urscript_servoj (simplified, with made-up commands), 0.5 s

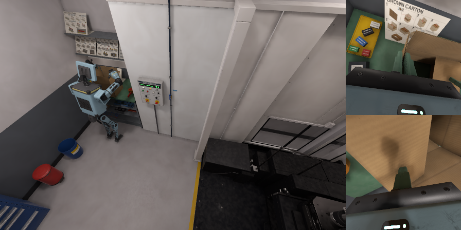R joints 111 14 -89 78 93 -67 -122, 561 35 1151, 28 38 -88, -18 92 34, 0. L joints 93 41 -37 98 52 -115 42, 550 333 1294, 59 12 -80, 20 -98 0, 7. Torso joints 503. Base. Camera -1013 -1786 2589, 61 25 -75, 38 -92 0
right: servoj([1.9380, 0.2527, -1.5584, 1.3654, 1.6261, -1.1725, -2.1336])
right: rq_move(255)
left: servoj([1.6225, 0.7133, -0.6422, 1.7101, 0.9122, -2.0074, 0.7382])
left: rq_move(238)
set_torso([0.503])
set_base([0.000, 0.000, 0.0000])

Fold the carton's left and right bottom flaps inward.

right: servoj([1.9358, 0.2520, -1.5620, 1.3596, 1.6234, -1.1742, -2.1377])
left: servoj([1.6265, 0.7117, -0.6509, 1.7105, 0.9027, -2.0119, 0.7395])
left: rq_move(204)
